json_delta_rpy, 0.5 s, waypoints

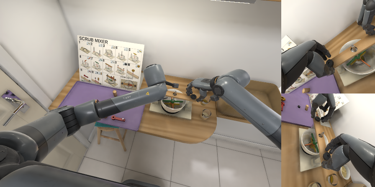R 584 -171 148, 0 -2 -100, 67 74 -2, 37, tips 17 20 124, 26 74 125, 6 74 125, -13 40 66. L 595 17 150, -1 0 -100, -100 3 1, 36, tips 17 -21 123, 26 -73 124, 6 -74 125, -13 -40 65. Base. Head 11 53. Camera 123 14 714, 59 12 -80, 20 -98 0

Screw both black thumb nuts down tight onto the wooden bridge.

{"right": {"position": {"x": 1.0, "y": 0.5, "z": 1.8}, "rotation": {"roll": 0.6, "pitch": -0.2, "yaw": 37.1}, "grip": 0.23, "thumb": {"thumb_x": 0.1, "thumb_y": 7.2, "thumb_z": 0.0}, "index": {"index_x": -0.4, "index_y": -8.1, "index_z": -0.7}, "middle": {"middle_x": 0.0, "middle_y": -8.7, "middle_z": 0.0}, "ring": {"ring_x": -0.1, "ring_y": 0.0, "ring_z": 0.3}}, "left": {"position": {"x": 0.4, "y": 0.0, "z": 1.6}, "rotation": {"roll": 0.5, "pitch": -0.9, "yaw": 37.6}, "grip": 0.24, "thumb": {"thumb_x": 0.0, "thumb_y": -7.1, "thumb_z": 0.0}, "index": {"index_x": -0.2, "index_y": 6.5, "index_z": 0.0}, "middle": {"middle_x": 0.0, "middle_y": 7.9, "middle_z": 0.0}, "ring": {"ring_x": -0.1, "ring_y": -0.1, "ring_z": 0.4}}, "base": {"forward": -0.1, "left": 0.0, "turn_left": 0.0}, "head": {"pan": -0.2, "tilt": 0.0}}
